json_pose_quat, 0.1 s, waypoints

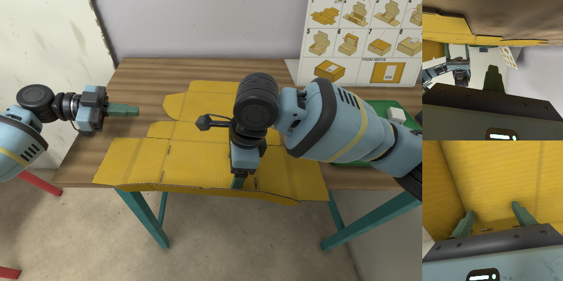R 465 -56 836, 0 9 -100, 100 -2 0, 82. L 611 203 892, 13 -97 -22, 98 8 20, 0. Base. Head 0 50. Camera 208 0 1250, 64 0 -77, 0 -100 0
{"right": {"position": [0.465, -0.056, 0.836], "rotation": [0.030, -0.713, -0.700, -0.031], "gripper": 0.082}, "left": {"position": [0.611, 0.203, 0.892], "rotation": [0.509, 0.573, 0.532, -0.359], "gripper": 0.000}, "base": [0.000, 0.000, 0.000], "head": [-0.001, 0.873]}

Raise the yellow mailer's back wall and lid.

{"right": {"position": [0.464, -0.056, 0.827], "rotation": [-0.011, -0.710, -0.700, -0.073]}, "left": {"position": [0.643, 0.200, 0.883], "rotation": [0.508, 0.567, 0.535, -0.365]}, "head": [-0.019, 0.869]}
